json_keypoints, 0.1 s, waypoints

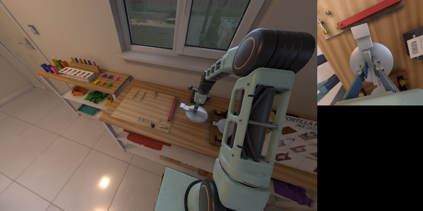R 545 73 123, 0 1 -100, 100 -9 0, 15. Base. Camera -5 162 729, 62 22 -75, 33 -94 0
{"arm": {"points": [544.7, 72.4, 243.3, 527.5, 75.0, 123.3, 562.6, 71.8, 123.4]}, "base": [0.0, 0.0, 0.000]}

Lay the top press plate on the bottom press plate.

{"arm": {"points": [545.9, -7.9, 254.5, 537.6, -2.5, 134.5, 554.9, -12.6, 134.5]}, "base": [0.0, 0.1, 0.000]}
